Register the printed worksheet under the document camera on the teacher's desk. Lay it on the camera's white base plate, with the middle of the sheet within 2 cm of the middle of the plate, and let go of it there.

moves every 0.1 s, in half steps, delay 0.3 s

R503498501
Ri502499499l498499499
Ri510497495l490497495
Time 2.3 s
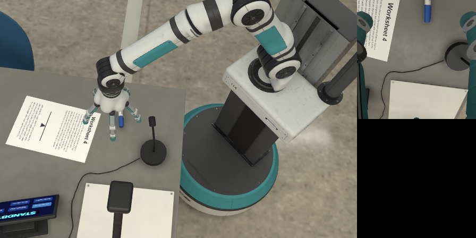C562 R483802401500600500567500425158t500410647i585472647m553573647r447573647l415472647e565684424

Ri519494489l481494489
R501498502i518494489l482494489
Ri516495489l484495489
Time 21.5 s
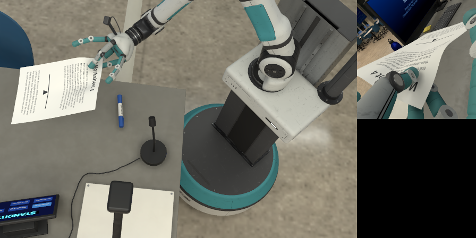C562 R468783428427518434516598510000t500491650i589471645m506506651r495505650l411471645e564685453

R559512417502492499500
R562510420502490499500
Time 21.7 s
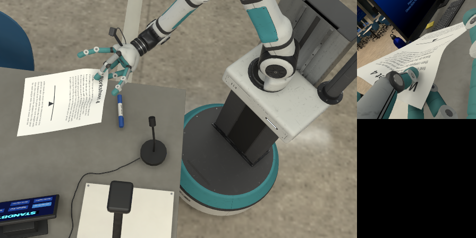C562 R474785418427519434516598512000t500491650i589471645m506506651r495505650l411471645e565683449

R564512421499488498500
R565514423499486496500
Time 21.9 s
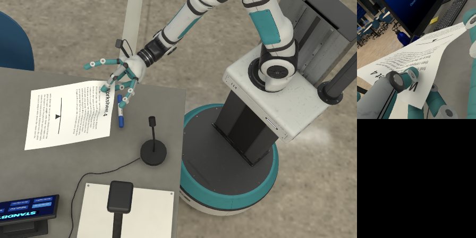C562 R480787409429520432516598513000t500491650i589471645m506506651r495505650l411471645e566682445

R563518424497484497500
R563522424496484495500
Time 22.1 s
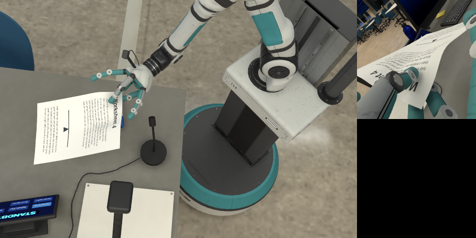C562 R487788400432521430516598514000t500491650i589471645m506506651r495505650l411471645e567681441

R561526423494484494500
R559530423493486492500
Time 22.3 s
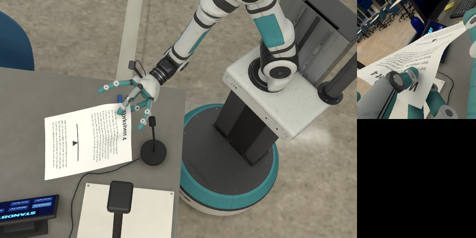C562 R496791389437521425517598514000t500491650i589471645m506506651r495505650l411471645e567681438

R554536423492492490500
R550542422494496489500
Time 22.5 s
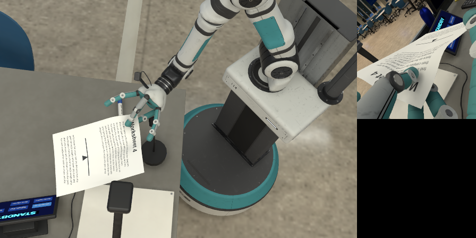C562 R501793383441521422518598513000t500491650i589471645m506506651r495505650l411471645e565682434

R548548423496500489500
R545552426498506488500
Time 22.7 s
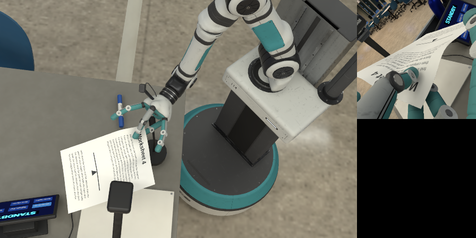C562 R507797374444521420522597511000t500491650i589471645m506506651r495505650l411471645e562684428

R544558430502512489500
R544566437507514489500
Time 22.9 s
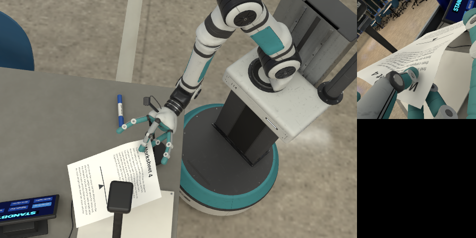C562 R514804363445523420527596509000t500491650i589471645m506506651r495505650l411471645e560688420

R542572444509518490500
R540576449511520490500
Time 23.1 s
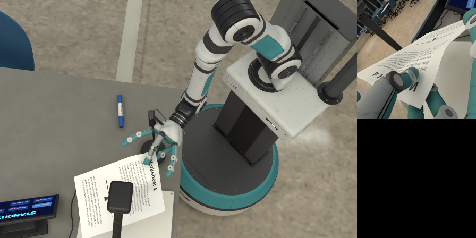C562 R518811356442527423531594509000t500491650i589471645m506506651r495505650l411471645e559692410

R537580452514518491500
R532582458515516493500
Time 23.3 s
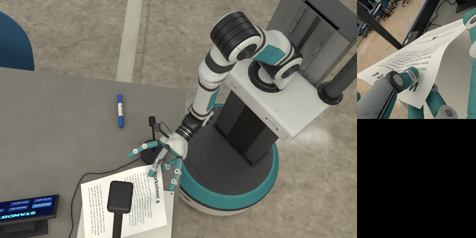C562 R522820350438532428536593510000t500491650i589471645m506506651r495505650l411471645e561697398

R524580465513512494500
R516574471511508494500
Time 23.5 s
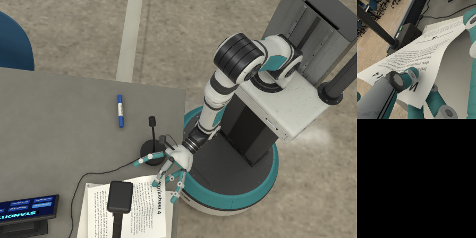C562 R526829344435537434539591513000t500491650i589471645m506506651r495505650l411471645e564702387

R511562482509506495500
R508550491507504496500
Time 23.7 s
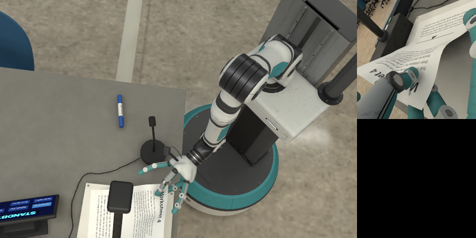C562 R528836341433540437541590515000t500491650i589471645m506506651r495505650l411471645e567709378

R506534498505502496500
R504522501503502497500
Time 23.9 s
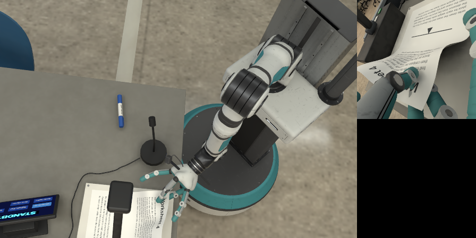C562 R529845339433544441543588517000t500491650i589471645m506506651r495505650l411471645e569714374

hold
hold
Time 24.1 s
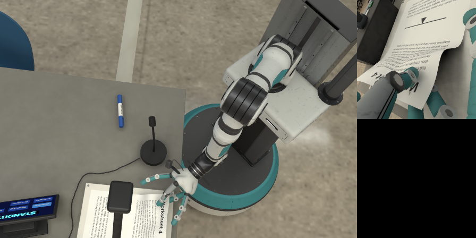C562 R530848339433546442545588518000t500491650i589471645m506506651r495505650l411471645e569717371

hold
hold
